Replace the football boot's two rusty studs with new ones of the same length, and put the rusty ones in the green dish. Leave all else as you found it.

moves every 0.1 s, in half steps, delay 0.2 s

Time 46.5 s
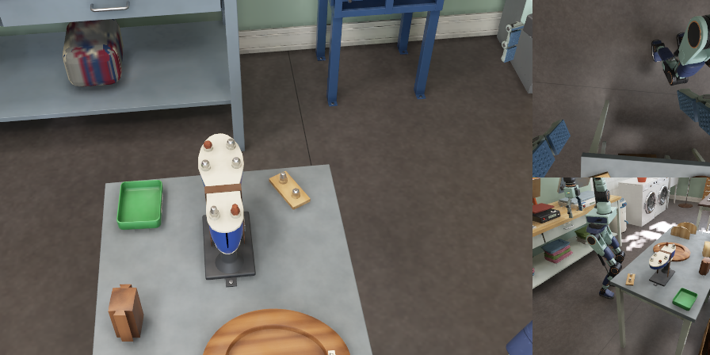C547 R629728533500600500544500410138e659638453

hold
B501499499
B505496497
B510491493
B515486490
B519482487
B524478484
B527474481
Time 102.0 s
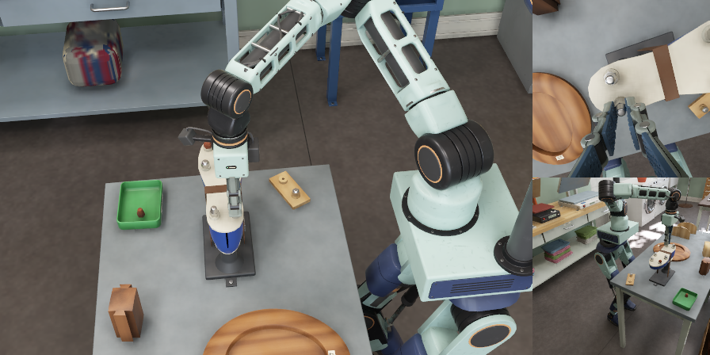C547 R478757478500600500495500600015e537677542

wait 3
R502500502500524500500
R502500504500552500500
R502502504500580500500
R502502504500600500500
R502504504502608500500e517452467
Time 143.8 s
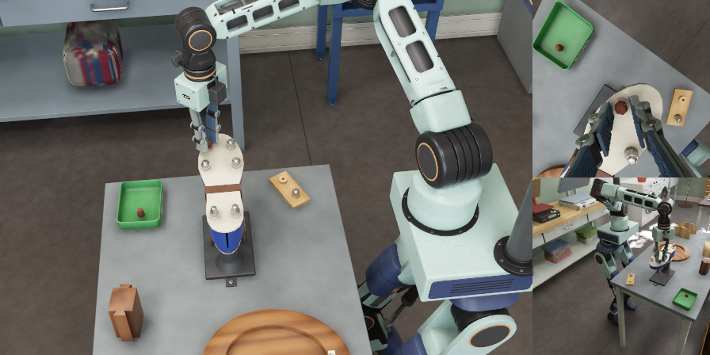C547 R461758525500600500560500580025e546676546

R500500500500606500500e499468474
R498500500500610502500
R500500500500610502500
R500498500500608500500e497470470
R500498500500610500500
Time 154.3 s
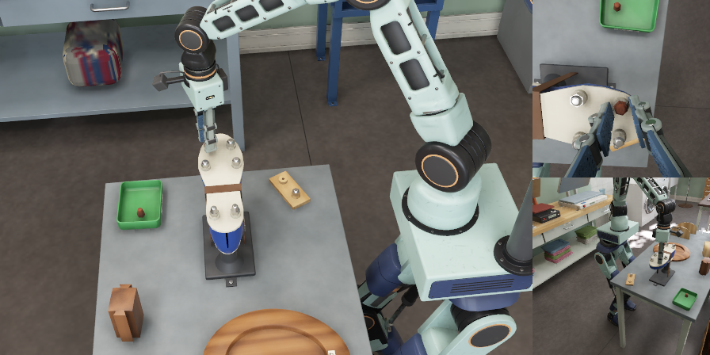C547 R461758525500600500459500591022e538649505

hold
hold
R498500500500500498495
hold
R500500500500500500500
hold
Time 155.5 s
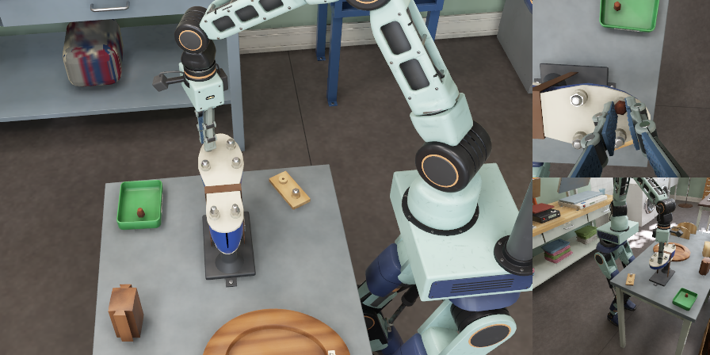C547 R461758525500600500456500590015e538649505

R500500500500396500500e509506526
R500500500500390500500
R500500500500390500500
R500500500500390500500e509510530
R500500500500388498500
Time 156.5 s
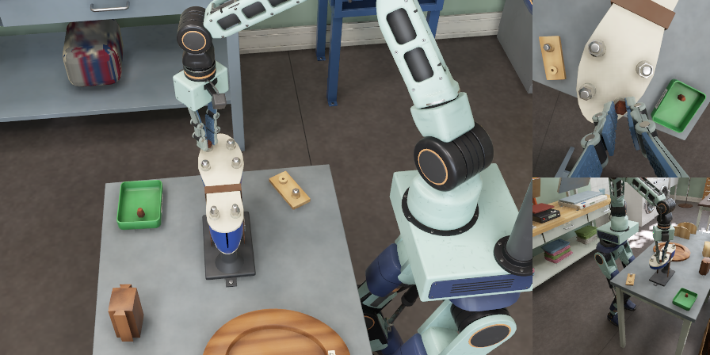C547 R461758525500600500437500423015e542653518

R502500500500390500500
R502500500500390500500e510522538
R502500500500390498500
R502500500500390498500
R502500500500390500500e506528536
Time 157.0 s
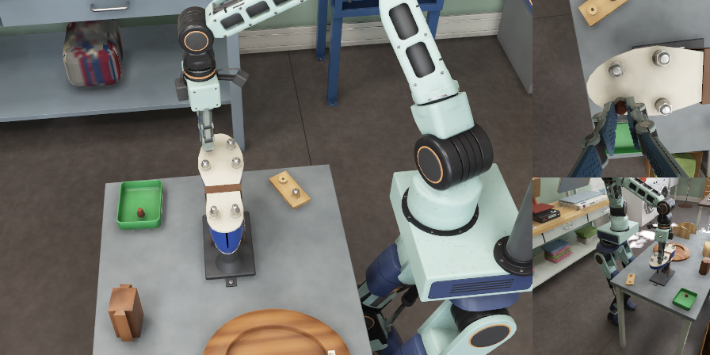C547 R461758525500600500535500406015e544658527

R500500500500388500500
R500500500500390498500
R500500500500392498500e502532534
R500500502500388500500
R500500502498390500500
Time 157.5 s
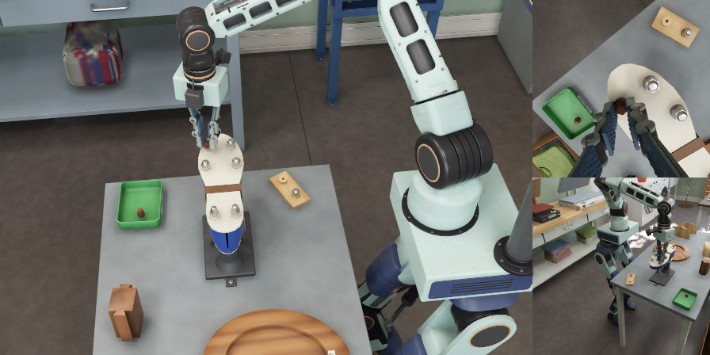C547 R461758525500600501598500483015e545665536

R500500500500392500500e501538532
R500500500500398500500
R500500500500414500500
R500500500500448500500
hold
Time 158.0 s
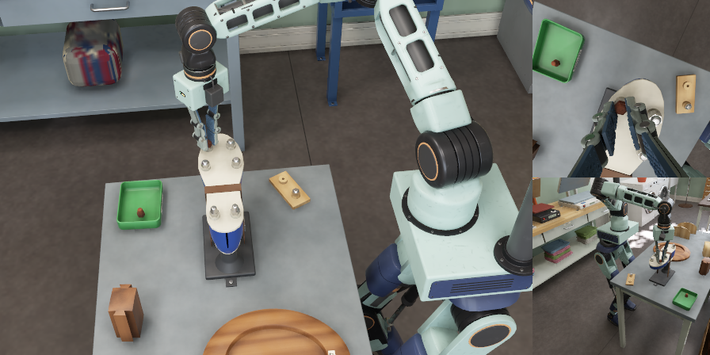C547 R461758525500600500569500573015e546674545

hold
hold
R500500500500500500510
hold
hold
hold
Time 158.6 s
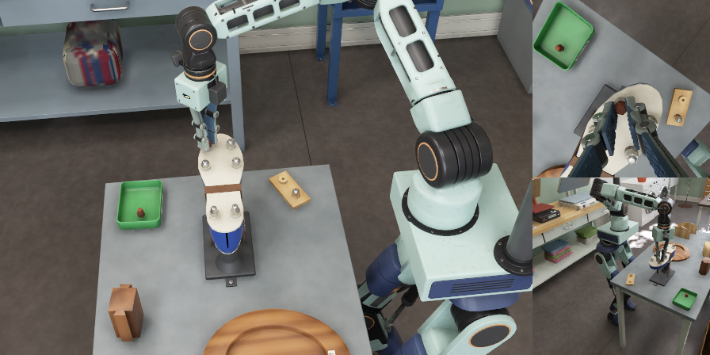C547 R461758525500600500557500582016e546676546

R500500500500520500500
R500500500500552500500e500488490
R500500500500582500500
R500500500500600500500
R500500500500608500500e499468474
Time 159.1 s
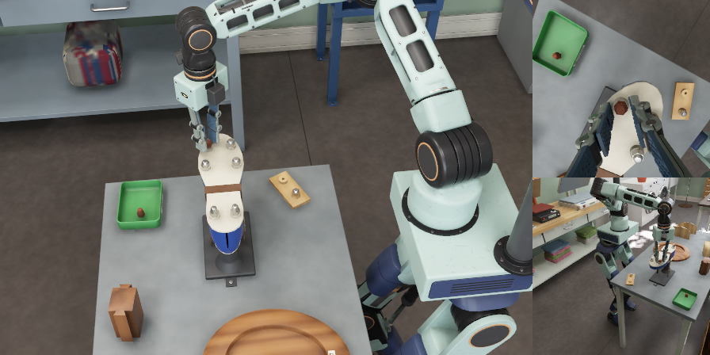C547 R461758525500600500572500570025e546674545

R498498500500610500500
R500500500500610502500
R500500498500608502500e499470468
R500498500500612500500
R500500502500610500500
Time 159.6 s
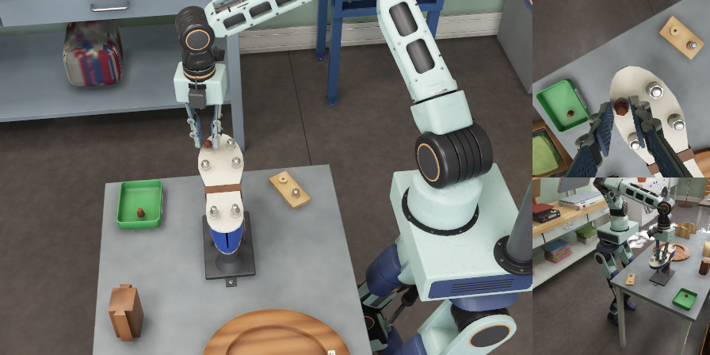C547 R461758525500600500598500478025e545665537

R500500500500610500500e497474468
R500498500500612500500
R500498502500610502500
R500500498500608502500e497480468
R500500498500610500500
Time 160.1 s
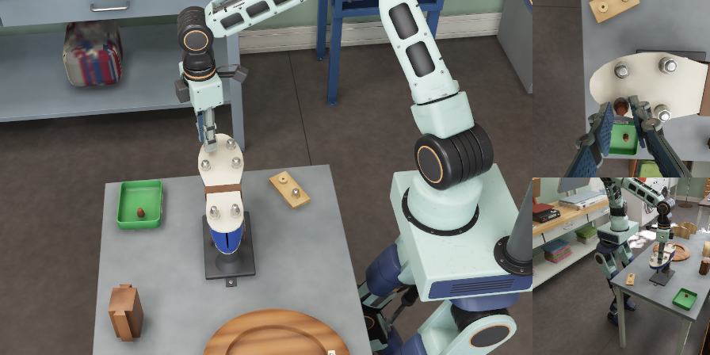C547 R461758525500600500529500404025e544658528

R500500502500610500500
R500498500500608502500e495484470
R502500500500610502500
R500500500500612500500
R500500498498610500500
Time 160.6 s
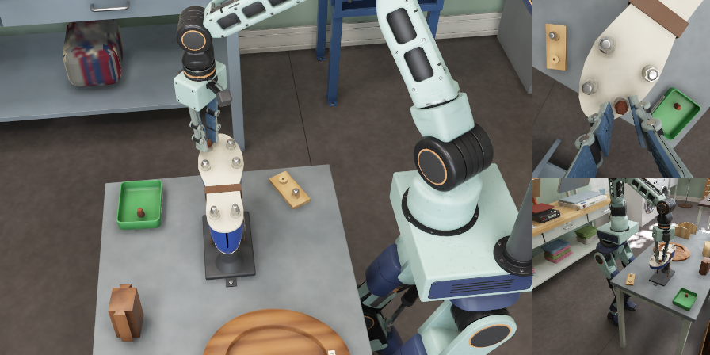C547 R461758525500600500433500426025e542653519

R500498500500610500500e493490476
R500500502500610500500
R498500500500610502500
R500500498500610502500
R502500500500604500500e495496480
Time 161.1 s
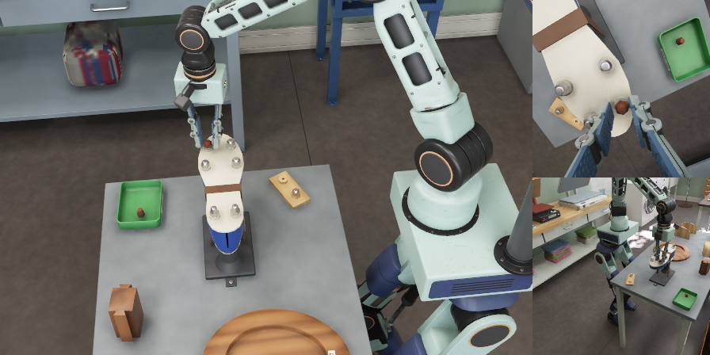C547 R461758525500600500402500522025e539650511

R500500500500592500500
R500500500500566500500
R500498498500532500500
hold
hold
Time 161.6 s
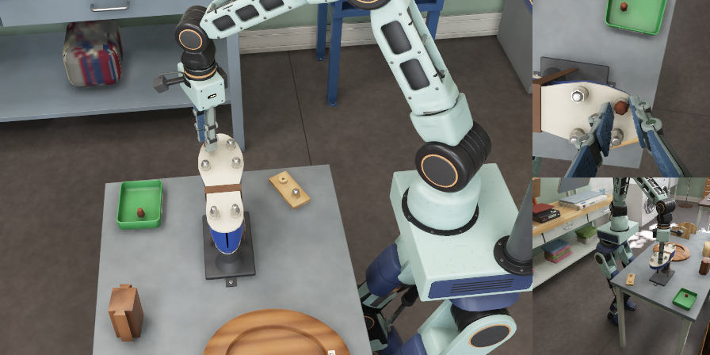C547 R461758525500600500455500589025e538649505

R500502500500500500486
hold
hold
hold
hold
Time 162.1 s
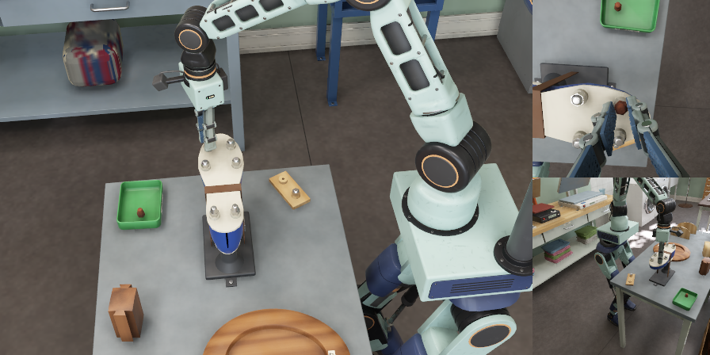C547 R461758525500600500458500591016e538649505

hold
R500500500500500500495
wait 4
R500500500500464500500
R500500500500426500500
R500500500500406500500e509504524
R500500500500396500500
